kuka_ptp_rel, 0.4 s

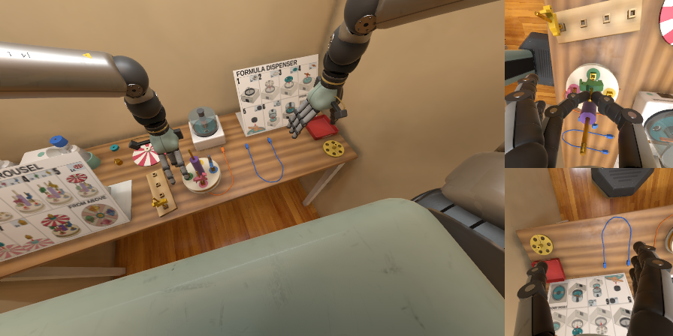R joints -29 137 26 120 -58 28 61, 458 -322 267, 0 0 -100, 0 100 0, 126, tips 0 -75 145, 23 74 147, 0 74 147, -23 74 147. L joints 115 23 -127 101 -62 23 -13, 513 149 161, -10 1 -99, 99 5 -10, 0, tips 0 13 144, 23 -81 144, 0 -5 146, -23 -78 145. Torso joints 718. Base. Camera 120 -19 669, 50 -14 -86, -27 -96 0

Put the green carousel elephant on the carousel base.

L: PTP_REL {A1 -0.53, A2 -0.02, A3 -0.13, A4 -0.10, A5 0.26, A6 -0.48, A7 -0.02}
L: GRIP(0.0)
